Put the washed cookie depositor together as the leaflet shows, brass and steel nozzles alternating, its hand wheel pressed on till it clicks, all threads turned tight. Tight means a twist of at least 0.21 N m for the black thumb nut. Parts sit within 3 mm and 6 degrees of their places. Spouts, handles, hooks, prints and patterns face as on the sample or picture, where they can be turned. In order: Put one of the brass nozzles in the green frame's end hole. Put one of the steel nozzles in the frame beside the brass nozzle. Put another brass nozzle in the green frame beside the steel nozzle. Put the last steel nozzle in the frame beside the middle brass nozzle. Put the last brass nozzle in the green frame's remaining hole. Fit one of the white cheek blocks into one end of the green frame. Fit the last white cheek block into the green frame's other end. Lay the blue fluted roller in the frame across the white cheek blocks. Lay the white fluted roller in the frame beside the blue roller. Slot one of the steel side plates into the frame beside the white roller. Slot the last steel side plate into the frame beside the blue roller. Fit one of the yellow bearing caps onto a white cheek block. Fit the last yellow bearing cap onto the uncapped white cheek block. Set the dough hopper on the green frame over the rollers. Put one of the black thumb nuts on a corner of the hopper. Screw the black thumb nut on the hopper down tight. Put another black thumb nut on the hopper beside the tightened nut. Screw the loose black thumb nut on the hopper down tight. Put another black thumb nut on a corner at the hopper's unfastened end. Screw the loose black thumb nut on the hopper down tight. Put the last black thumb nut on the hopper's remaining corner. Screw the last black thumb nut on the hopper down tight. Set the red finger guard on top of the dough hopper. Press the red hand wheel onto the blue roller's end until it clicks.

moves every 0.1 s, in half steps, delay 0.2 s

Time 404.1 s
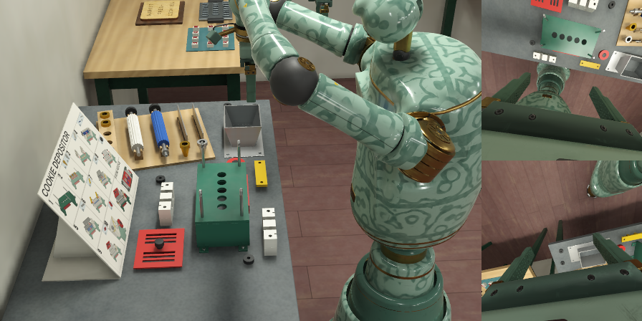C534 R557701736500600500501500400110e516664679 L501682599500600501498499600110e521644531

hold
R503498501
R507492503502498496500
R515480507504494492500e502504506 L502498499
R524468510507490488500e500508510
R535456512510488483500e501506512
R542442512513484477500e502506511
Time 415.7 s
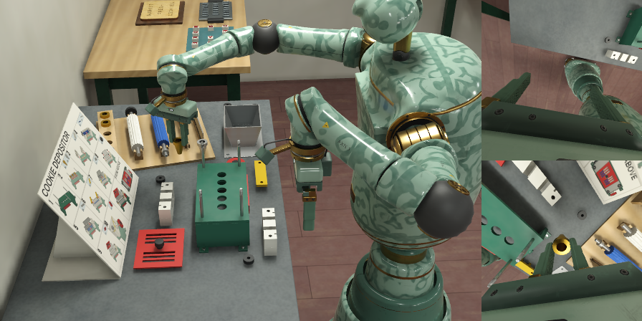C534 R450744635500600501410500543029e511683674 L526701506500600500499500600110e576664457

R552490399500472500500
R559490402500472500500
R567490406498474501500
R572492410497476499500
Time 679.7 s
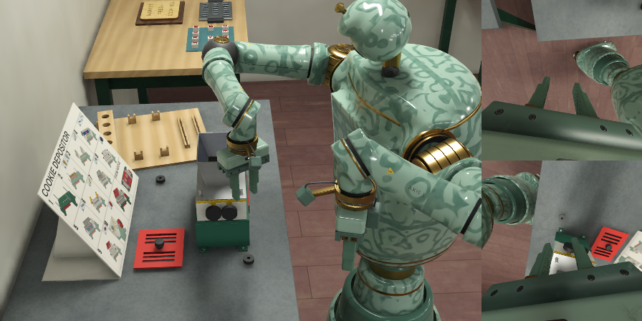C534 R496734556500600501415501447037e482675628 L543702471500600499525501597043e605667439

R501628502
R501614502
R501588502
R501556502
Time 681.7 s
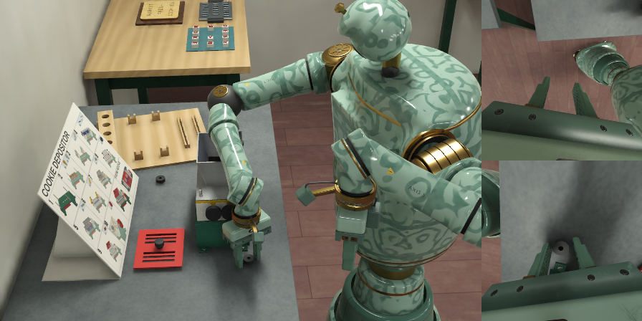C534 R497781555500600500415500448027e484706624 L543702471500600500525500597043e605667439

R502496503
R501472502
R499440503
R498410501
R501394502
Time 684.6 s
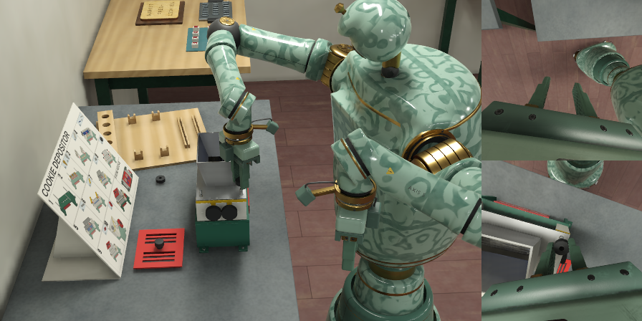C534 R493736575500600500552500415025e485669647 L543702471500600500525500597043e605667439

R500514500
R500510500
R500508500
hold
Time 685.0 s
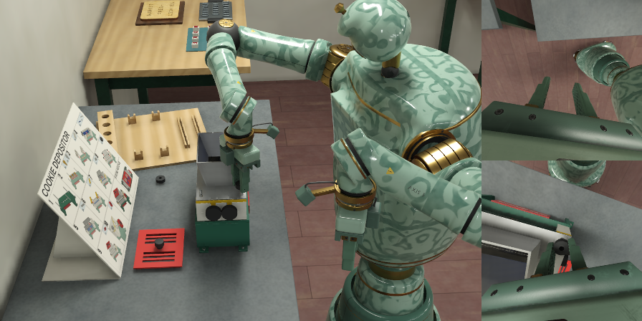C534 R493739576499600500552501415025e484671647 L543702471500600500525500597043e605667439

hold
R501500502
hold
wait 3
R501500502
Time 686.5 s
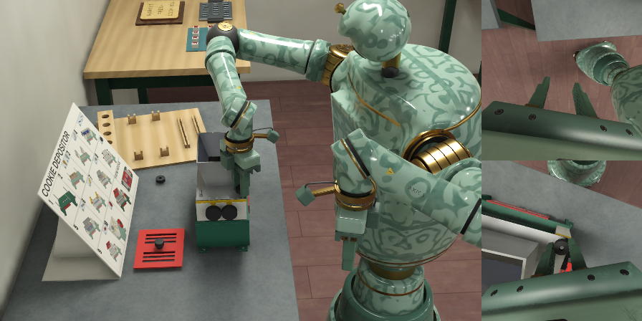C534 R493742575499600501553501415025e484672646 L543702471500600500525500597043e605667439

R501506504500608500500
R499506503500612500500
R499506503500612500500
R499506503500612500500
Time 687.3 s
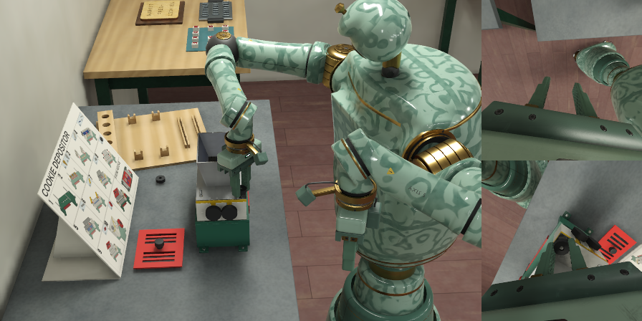C534 R493742576499600500434499424025e483680647 L543702471500600500525500597043e605667439

R499506503500612500500
R498506504500612500500
R498506504500612500500
R498506504500614500500
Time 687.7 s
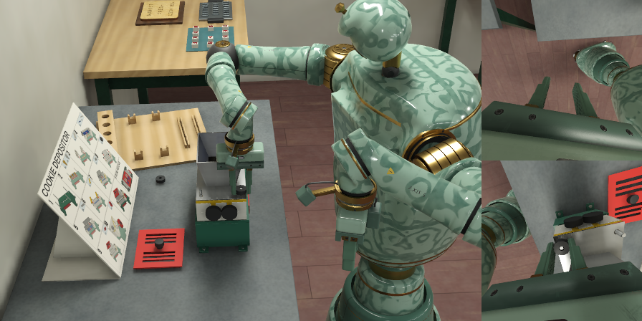C534 R493742575499600500400499508025e483687648 L543702471500600500525500597043e605667439

R498504504500614500500
R498504504500612500500e504540499
R498504504500612500500
R496504505500614500500
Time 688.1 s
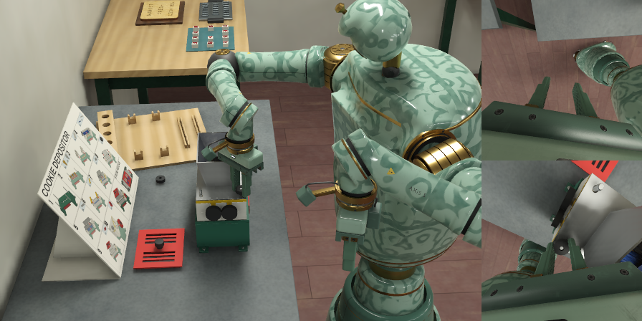C534 R493742575499600500439499579025e484693648 L543702471500600500525500597043e605667439

R496504505500612500500
R496504505500612500500
R496504505500614500500e503516501
R496504505501614502500e500504500
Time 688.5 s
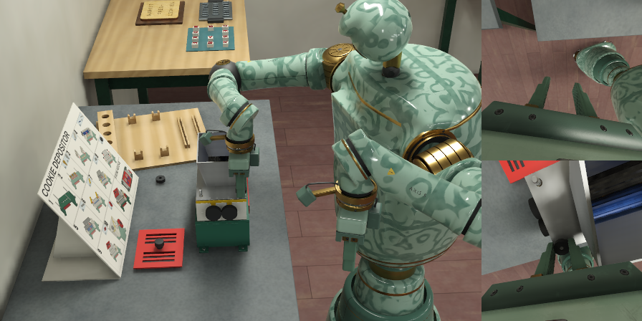C534 R494742575499600500517500599025e485700647 L543702471500600500525500597043e605667439

R497504507501612502500e501502502
R497504507500612500500e502502503
R497504507500614500500
R497504507501606502500e503518498
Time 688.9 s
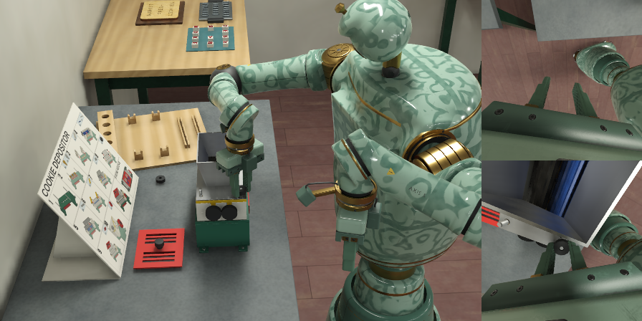C534 R493742575499600500584501554025e485703646 L543702471500600500525500597043e605667439

R497504507500566500500
R497504507500524500500
R497504507501506502500
hold
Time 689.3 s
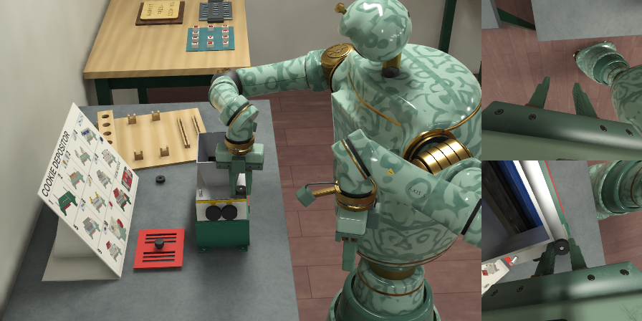C534 R493742575499600500599501488025e485705646 L543702471500600500525500597043e605667439

hold
R497504507501458502511
R497504507500414500500
R497504507501398502500
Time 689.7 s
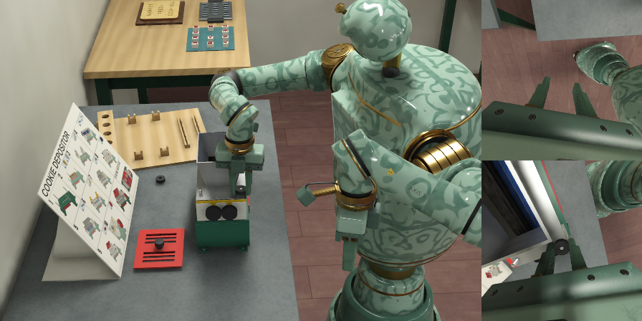C534 R493742575499600500599501486025e485705646 L543702471500600500525500597043e605667439

R501500502501396502500
R502498499500396500500
R502498499500396500500
R500498500500396500500
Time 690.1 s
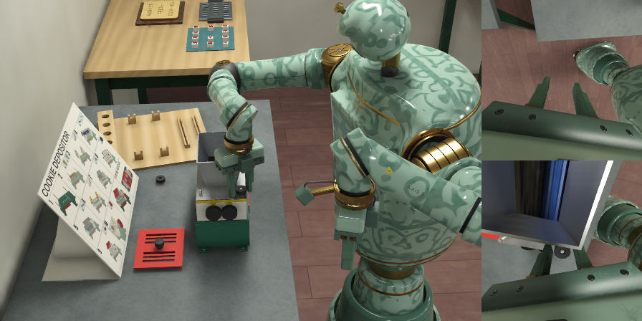C534 R493743576499600500585501553036e484699648 L543702471500600499525501597043e605667439

R500498500500396500500
R500498500500398500500
R500500500500398500500
R501500502500396500500
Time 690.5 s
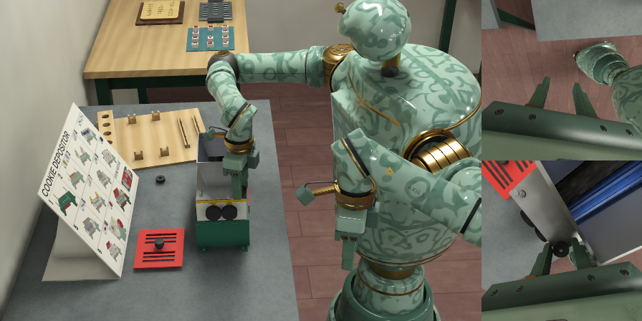C534 R493743576499600500522500598036e484692648 L543702471500600499525500597043e605667439

R501498502500396500500
R502498499500396500500
R502498499500396500500
R500498500500396500500
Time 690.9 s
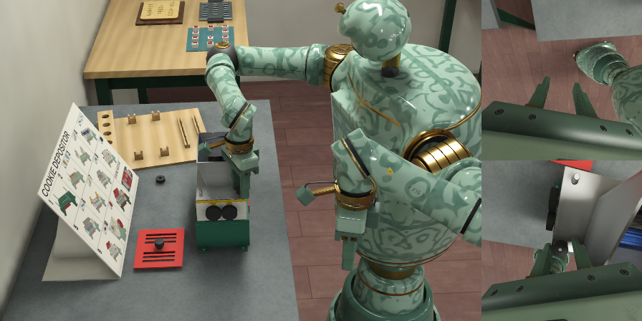C534 R493743576499600501447499585036e483686648 L543702471500600500525500597043e605667439

R500500500500396500500
R500500500500396500500
R503498501500398500500
R503498501500396500500
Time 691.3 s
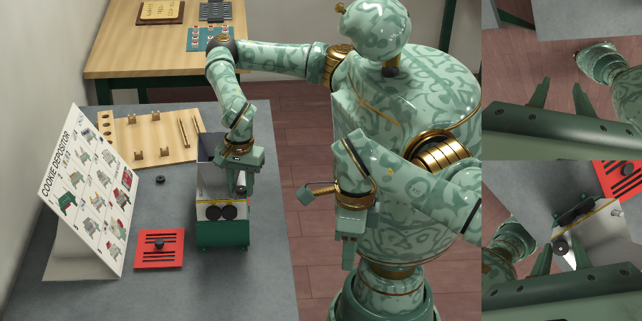C534 R493743576499600501403498522036e483681647 L543702471500600500525500597043e605667439

R500500500499396498500
R500500500499396498500
R500498500500396500500
R502498499500396500500
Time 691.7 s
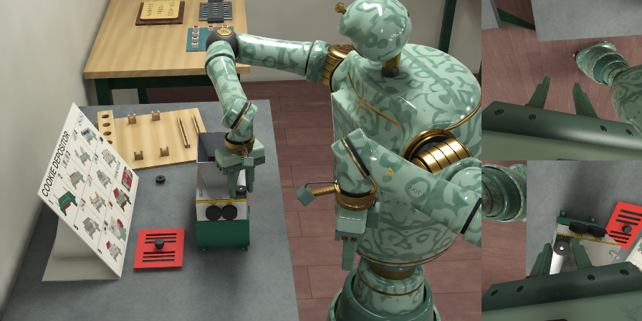C534 R493743576498600501410499456036e484676647 L543702471500600500525500597043e605667439

R502500499500396500500
R501500502500396500500
R501498502500396500500
R501498502500398500500
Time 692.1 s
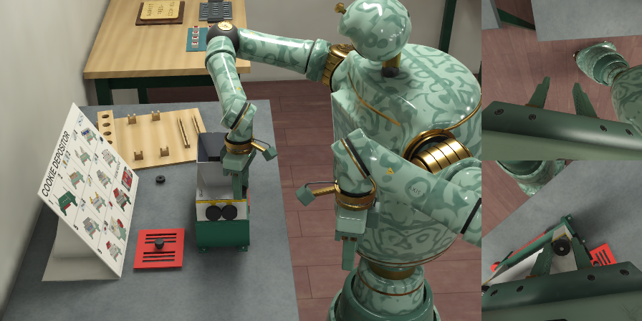C534 R493743576499600500477500403036e484671646 L543702471500600500525500597043e605667439

R500498500500404500500
R500500500500440500500
R500500500500478500500
hold
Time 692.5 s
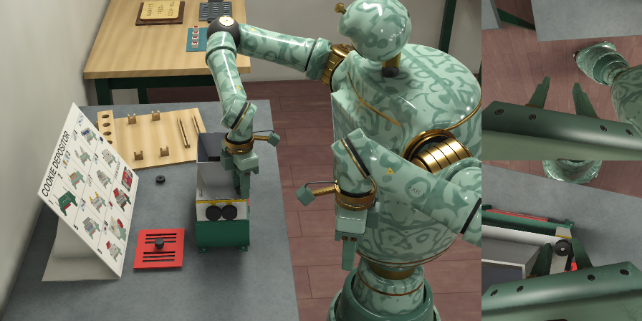C534 R493743576499600500550501413036e485668645 L543702471500600500525500597043e605667439

hold
R502498499500546500480
R500498500500590500500
R499500503500608500500
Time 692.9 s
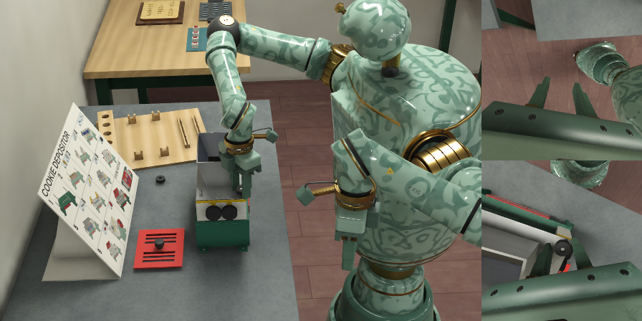C534 R493743576499600500558501419036e485667645 L543702471500600500525500597043e605667439

R499500503500608500500
R499500503500608500500
R499500503500608500500
R499500503500610500500
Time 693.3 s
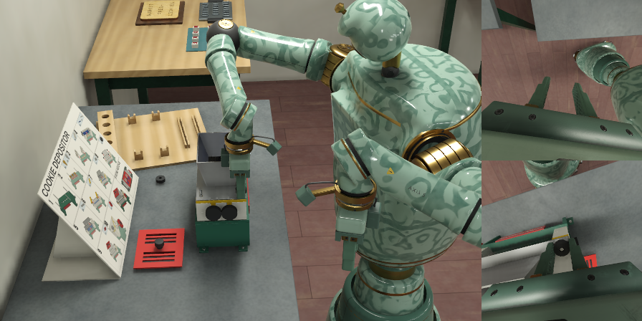C534 R493743576499600500489500401027e484671646 L543702471500600500525500597043e605667439

R499500503500610500500
R499498503500608500500
R499498503500608500500
R499498503500608500500
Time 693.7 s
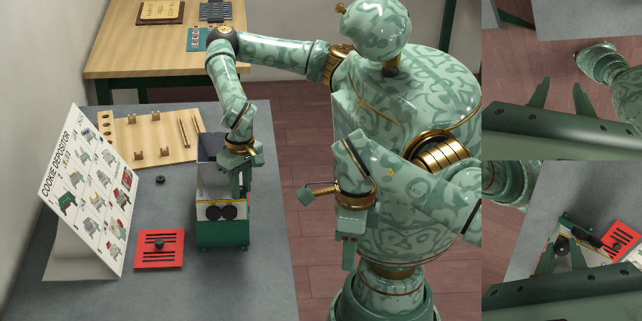C534 R493743575499600500420499440027e484675647 L543702471500600500525500597043e605667439

R498498504500608500500
R498498504500610500500
R498498504500610500500
R498498504500608500500
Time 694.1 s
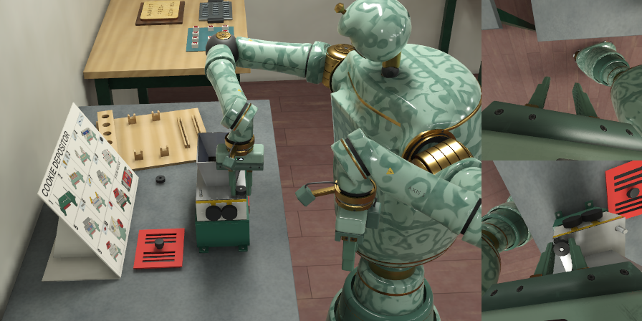C534 R493743575499600500401499515027e483680647 L543702471500600500525500597043e605667439

R498498504500608500500
R499498506500608500500
R499498506500610500500
R499498506500610500500
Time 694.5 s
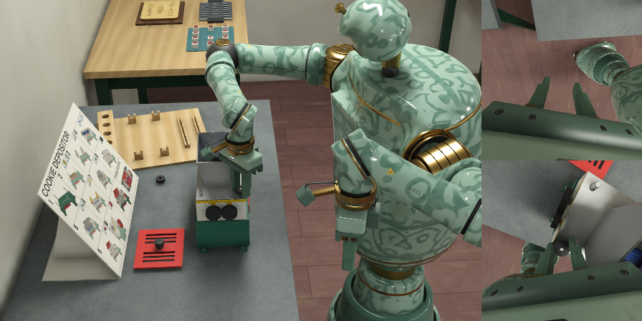C534 R493743575499600500443499582027e483685647 L543702471500600500525500597043e605667439

R498498504500608500500
R498498504500608500500
R498498504498608501500
R498498504498610501500e506538501
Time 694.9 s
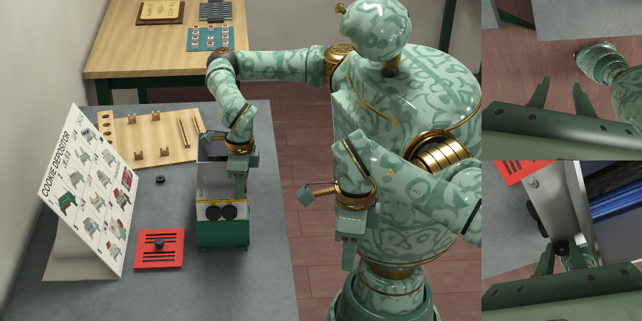C534 R493743575499600501521500598027e483691647 L543702471500600500525500597043e605667439

R499498506500610500500
R498498504500608500500
R498498504501608502500
R496498505499608503500
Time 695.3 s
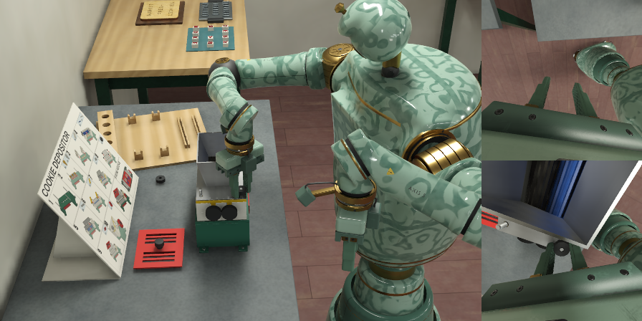C534 R493743575499600500586501552026e484699647 L543702471500600500525500597043e605667439

R496498505498602501500
R496498505501564502500
R496498505501524502500
hold
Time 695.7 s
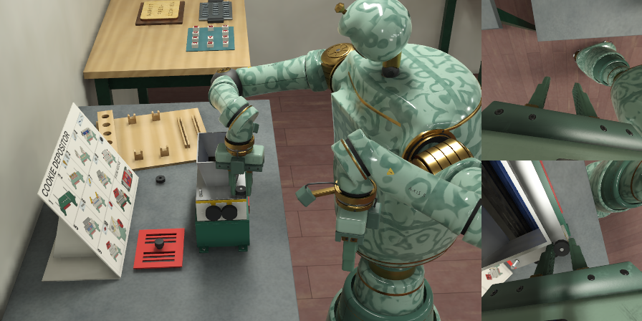C534 R493743575499600500597501476026e486706646 L543702471500600500525500597043e605667439

hold
R496498505501454502510
R496498505501408502500
R498498504500392500500
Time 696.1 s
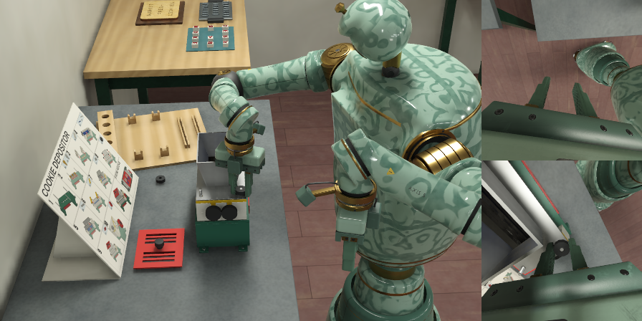C534 R493743575499600500594501466026e486706646 L543702471500600500525500597043e605667439

R501498502500392500500
R502498499500392500500
R502498499500392500500
R501498502500392500500
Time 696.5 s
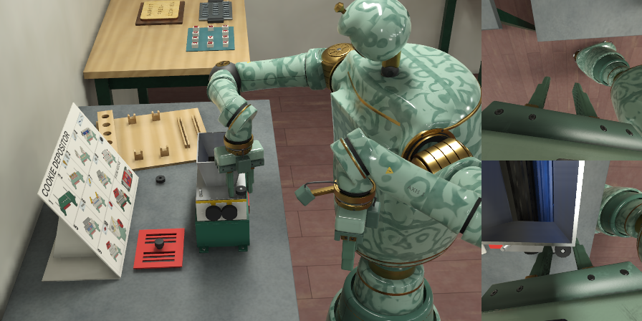C534 R493743576499600500593501538036e484700647 L543702471500600500525500597043e605667439

R501498502500392500500
R500500500500392500500
R500500500500394500500
R500498500500392500500
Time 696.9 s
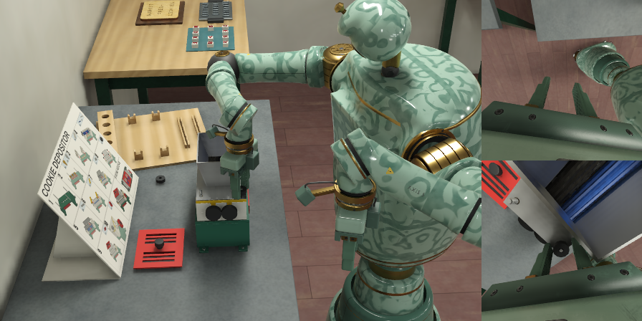C534 R493743576499600501536500593036e484692648 L543702471500600500525500597043e605667439

R501498502498392501500
R503498501500392500500
R502498499500392500500
R500498500500392500500
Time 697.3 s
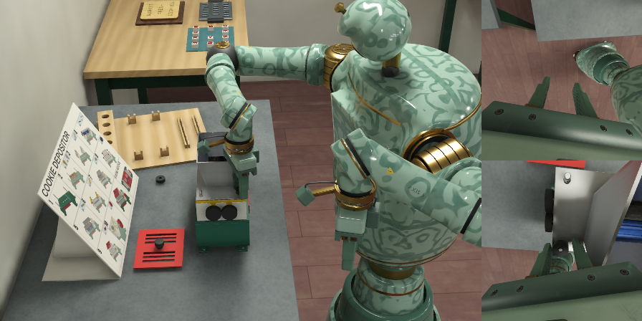C534 R493743576499600500457499590036e483686648 L543702471500600500525500597043e605667439

R500500500500392500500
R502500499500392500500
R502498499500394500500
R500498500500392500500
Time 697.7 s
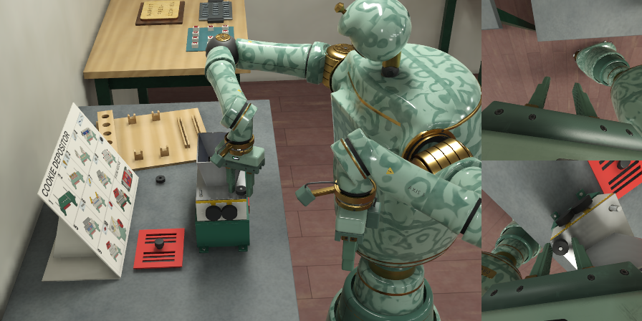C534 R493743576498600501405498530036e483680647 L543702471500600500525500597043e605667439

R501498502500392500500
R501500502500392500500
R500500500500392500500
R502498499500392500500
